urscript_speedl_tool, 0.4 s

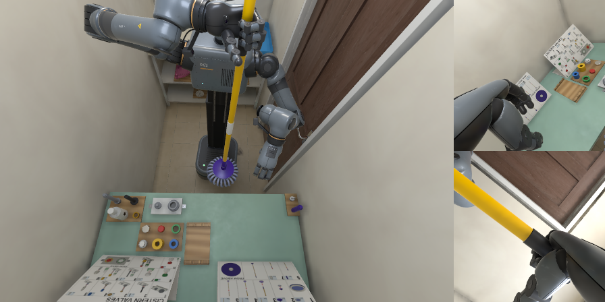R 86 267 368, 53 1 -85, 85 -1 53, 32, tips 17 -10 123, 24 38 69, 6 39 66, -13 37 60. L 179 722 285, 0 100 -1, 29 1 96, 45, tips 17 -16 123, 26 -77 124, 6 -77 125, -15 -77 121. Base. Camera 2051, 6 90 44, 100 -6 0

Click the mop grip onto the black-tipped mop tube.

speedl(in_tool([0.048, 0.001, 0.001, 0.00, 0.00, 0.00]), a=5) # right
rq_move(168) # right
set_thumb([0.000, 0.000, 0.000]) # right
set_index([0.000, 0.000, 0.000]) # right
set_middle([0.000, 0.000, 0.000]) # right
set_ring([0.000, 0.000, 0.000]) # right
speedl(in_tool([0.001, 0.000, 0.049, 0.00, 0.00, 0.00]), a=5) # left
rq_move(135) # left
set_thumb([0.000, 0.000, 0.000]) # left
set_index([0.000, 0.000, 0.000]) # left
set_middle([0.000, 0.000, 0.000]) # left
set_ring([0.000, 0.000, 0.000]) # left
set_base([0.000, 0.000, 0.000])
